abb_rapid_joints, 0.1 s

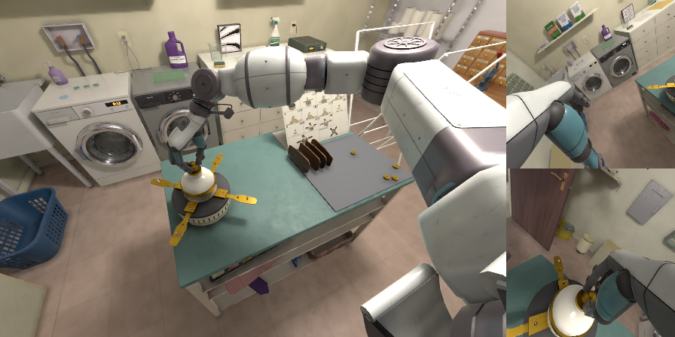R joints 108 41 -101 99 119 -56 -53, 645 -45 239, 1 -1 -100, -17 99 -1, 15, tips 20 40 152, 35 76 154, 8 75 153. L joints 13 84 46 125 90 -98 31, 454 476 558, 0 0 -100, -100 0 0, 119, tips 21 14 152, 30 -130 154, 6 -130 154. Torso joints 529. Base. Head -25 46. Camera 150 -35 686, 63 -29 -72, -42 -91 0
T_ROB_R: MoveAbsJ [108.1,41.2,-100.6,98.7,119.2,-56.0,-53.4], vmax, fine, tool0;
T_ROB_R: g_MoveTo 15.1;
T_ROB_R: Set_thumb [19.9,40.1,152.3];
T_ROB_R: Set_index [34.7,76.5,154.3];
T_ROB_R: Set_middle [7.9,74.8,153.1];
T_ROB_L: MoveAbsJ [13.4,83.7,45.6,124.9,89.6,-97.9,30.5], vmax, fine, tool0;
T_ROB_L: g_MoveTo 119.0;
T_ROB_L: Set_thumb [21.4,13.5,151.9];
T_ROB_L: Set_index [29.9,-129.6,153.6];
T_ROB_L: Set_middle [5.8,-130.1,154.5];
Set_torso [529.0];
Set_base [0.0,0.0,0.0];
Set_head [-25.1,46.1];

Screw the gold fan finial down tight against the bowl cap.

T_ROB_R: MoveAbsJ [112.5,44.1,-106.5,105.6,108.8,-43.3,-29.1], vmax, fine, tool0;
T_ROB_R: g_MoveTo 0.5;
T_ROB_R: Set_thumb [24.3,62.3,144.8];
T_ROB_R: Set_index [32.0,64.4,150.4];
T_ROB_R: Set_middle [8.1,67.5,150.2];
T_ROB_L: MoveAbsJ [13.3,83.7,45.5,124.8,89.5,-97.8,30.5], vmax, fine, tool0;
Set_head [-25.0,46.1];
